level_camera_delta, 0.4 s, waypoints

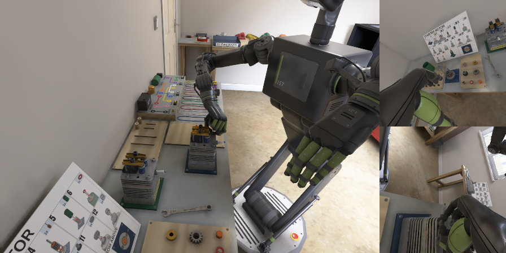R 104 535 730, -28 89 -36, 77 -2 -64, 1, tips 16 35 106, 18 58 108, 7 43 66, -10 41 59, -21 40 54. L 260 313 329, 0 100 0, 90 0 43, 96, tips 15 12 123, 21 -106 124, 4 -106 125, -13 -107 122, -28 -104 102. Base. Camera 652, 1 56 83, 100 -2 0

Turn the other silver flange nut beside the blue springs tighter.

R498502502500536500499t505520486i505479486m500500497r500501498l500501498 L500500500 B500500500
